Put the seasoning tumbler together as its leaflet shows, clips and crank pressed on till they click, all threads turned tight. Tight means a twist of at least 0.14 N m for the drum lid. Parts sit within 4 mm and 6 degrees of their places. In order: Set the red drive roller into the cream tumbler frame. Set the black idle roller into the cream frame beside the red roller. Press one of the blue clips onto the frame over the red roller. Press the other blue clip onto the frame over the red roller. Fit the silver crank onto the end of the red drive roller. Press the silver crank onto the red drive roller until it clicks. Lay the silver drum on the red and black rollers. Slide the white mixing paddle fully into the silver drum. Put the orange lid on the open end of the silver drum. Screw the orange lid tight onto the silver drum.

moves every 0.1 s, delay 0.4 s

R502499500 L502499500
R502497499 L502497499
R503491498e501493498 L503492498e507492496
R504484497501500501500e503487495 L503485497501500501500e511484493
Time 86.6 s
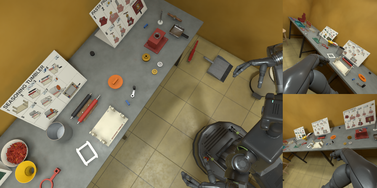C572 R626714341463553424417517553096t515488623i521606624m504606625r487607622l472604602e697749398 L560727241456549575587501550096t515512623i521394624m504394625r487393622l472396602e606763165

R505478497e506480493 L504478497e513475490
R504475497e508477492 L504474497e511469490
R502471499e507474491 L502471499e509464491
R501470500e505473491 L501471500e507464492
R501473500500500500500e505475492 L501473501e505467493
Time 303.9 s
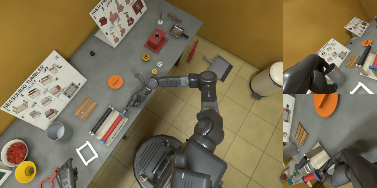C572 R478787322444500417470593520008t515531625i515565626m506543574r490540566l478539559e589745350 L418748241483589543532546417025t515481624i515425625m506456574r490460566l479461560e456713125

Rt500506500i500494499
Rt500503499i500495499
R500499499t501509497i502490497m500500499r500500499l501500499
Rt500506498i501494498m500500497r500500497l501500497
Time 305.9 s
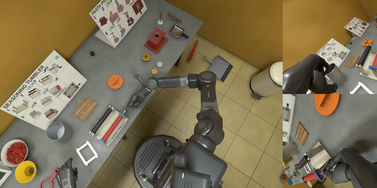C572 R478787321444500417470593520000t515540624i517551626m506544568r490541561l479540555e589745350 L418748241483589543532546417025t515481624i515425625m506456574r490460566l479461560e456713125

R496501495i500497499
R496500493t501507497i501494497
R494500491t502514494i503487494r500501499
R493500489t502515494m500500498r500501498l500500498
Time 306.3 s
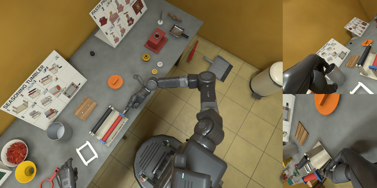C572 R477788320444500417470593520000t515540624i517551626m506544568r490541561l479540555e588746350 L418748241483589543532546417025t515481624i515425625m506456574r490460566l479461560e456713125

R492500487t502518493i501487494m500500497
R491500485t502519492i499488493m500500497r499501498l500501498
R491501483t503519492m500500497r499501498l500501498
R491502483t504520492i504485493m500501498r500501498
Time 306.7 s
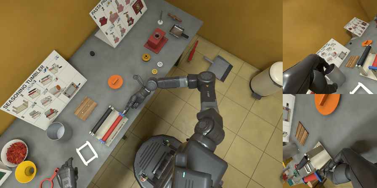C572 R477788320444500417470593521000t514539624i521547624m506544568r490541560l479540555e588746350 L418747241483589543532546417025t515481624i515425625m506456574r490460566l479461560e456713125

R492502482500499499500r500501498
hold
Rt505521493i504485493m500500499
hold
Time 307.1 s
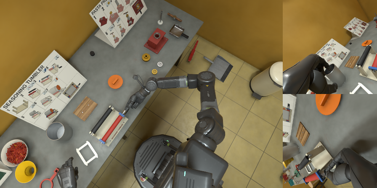C572 R476787320443500418469593521000t512540623i517548624m506544564r490542558l478541552e587746350 L418747242483589543532546417025t515481624i515425625m506456574r490460566l479461560e456713125

Ri503484493
R492502483
R493503484
R495502487t505514496i502491496m500500501
R498502490t505513497i501492497m500500502r500499501l501500501
R500502494i500493497m500499503r500499502
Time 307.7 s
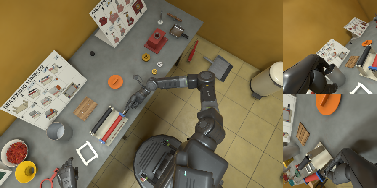C572 R476787320443499418469593521000t512540623i517548624m506545563r490543556l478541551e587746350 L418747242483589543532546417025t515481624i515425625m506456574r490460566l479461560e456713125

R502502498t505521492i502483492m500500501r500500501
R503501500t502505499i500499500m500500502r500500501l500499501
R503501502t502503500i499503501m500499504r500499504l500498503
R503500503t504508498i501496499m500499505l500499504
